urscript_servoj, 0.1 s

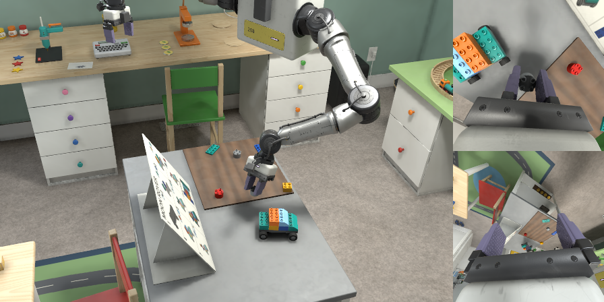R joints 95 60 -80 99 97 -97 117, 526 -347 437, 6 10 -99, -97 -22 -8, 94. L joints 54 60 -82 100 44 -54 57, 534 359 105, 44 2 -90, 4 -100 0, 30. Torso joints 488. Base. Camera 1530 1174 1206, -58 -55 -59, -69 72 1
servoj([1.6555, 1.0438, -1.3952, 1.7264, 1.6909, -1.7002, 2.0475]) # right
rq_move(0) # right
servoj([0.9392, 1.0387, -1.4364, 1.7450, 0.7649, -0.9347, 0.9937]) # left
rq_move(173) # left
set_torso([0.488])
set_base([0.000, 0.000, 0.0000])

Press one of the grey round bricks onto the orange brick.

servoj([0.9961, 1.0645, -1.4920, 1.6997, 0.8901, -0.8241, 0.7527]) # left
rq_move(251) # left
set_base([0.000, 0.000, -0.0003])
